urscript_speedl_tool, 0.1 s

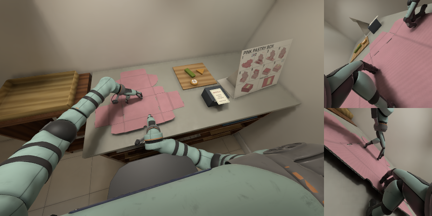R -52 593 256, -3 97 24, -12 -24 96, 29, tips 13 11 90, 13 68 91, 5 37 62. L -171 585 428, 2 100 3, -91 3 -42, 81, tips 14 9 102, 18 -89 104, 4 -89 105. Base. Head -14 53. Camera 1398, 2 85 53, 100 -2 0

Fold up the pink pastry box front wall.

speedl(in_tool([0.004, 0.035, 0.004, 0.00, 0.00, 0.00]), a=5) # right
rq_move(165) # right
set_thumb([0.000, 0.000, 0.000]) # right
set_index([0.000, 0.000, 0.000]) # right
set_middle([0.000, 0.000, 0.000]) # right
speedl(in_tool([0.003, -0.001, -0.002, 0.00, 0.00, 0.00]), a=5) # left
rq_move(30) # left
set_thumb([0.000, 0.000, 0.000]) # left
set_index([0.000, 0.000, 0.000]) # left
set_middle([0.000, 0.000, 0.000]) # left
set_base([0.000, 0.000, 0.00])
set_head([0.00, 0.00])
